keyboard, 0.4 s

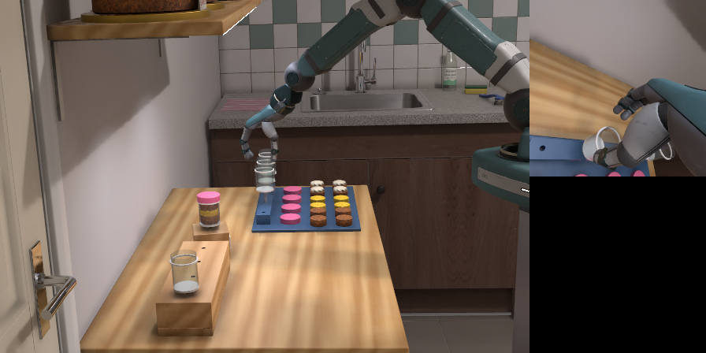R -27 476 1961, 0 100 0, -85 0 53, 60, tips 15 9 124, 21 84 125, 4 84 125. Base. Camera 643, -1 26 96, 100 3 0

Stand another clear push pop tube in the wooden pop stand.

> d4 f3 w17 e2
